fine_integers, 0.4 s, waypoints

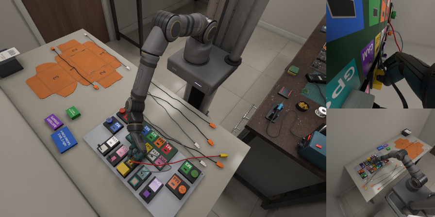R 649 147 31, 79 7 -61, 0 99 12, 2, tips 5 31 102, 13 54 106, 6 38 53. Base. Camera 747 357 696, -45 -36 -82, -67 74 5
64901,14720,3092,666,22285,1352,228,464,3103,10178,1254,5424,10639,579,3757,5286,0,0,0

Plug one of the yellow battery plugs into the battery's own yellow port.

64981,14157,1867,814,22411,1209,0,1591,5652,9056,1945,1910,8833,577,3763,5284,4,-2,-1
